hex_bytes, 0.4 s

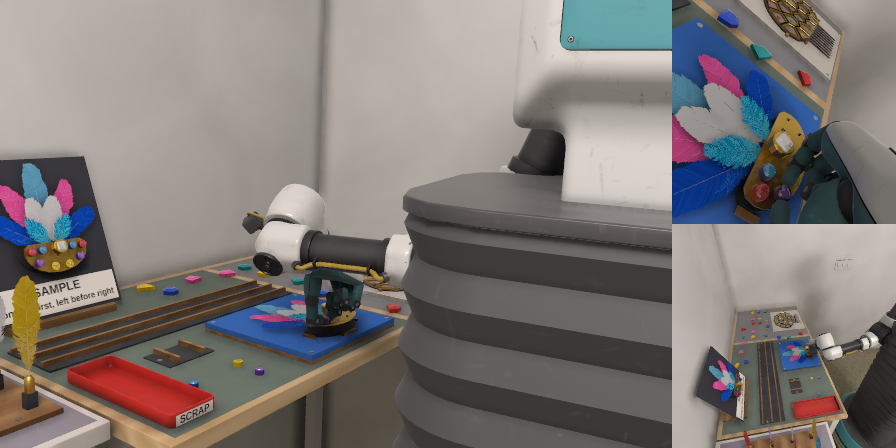R -2 356 1048, 1 100 0, 58 0 81, 6, tips 18 31 106, 18 60 108, 7 44 67, -10 41 60, -22 41 54. Base. Camera 391, 1 18 98, 100 -4 0

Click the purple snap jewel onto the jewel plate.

8007FA770800800800EA17FF80D7F67F48158068008018468017E98357FC800819800800800
